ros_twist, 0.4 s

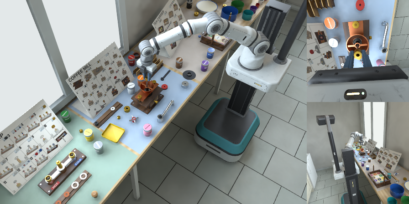R 619 -428 219, 0 0 -100, -1 100 0, 22. Base. Camera 1510 266 1410, -50 -37 -78, -59 81 0

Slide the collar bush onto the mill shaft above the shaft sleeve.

twist: {linear: {x: 0.000, y: -0.001, z: -0.076}, angular: {x: 0.00, y: 0.00, z: 0.00}}
gripper: {position: 0.017}
cmd_vel: {linear: {x: 0.000, y: 0.000}, angular: {z: 0.000}}
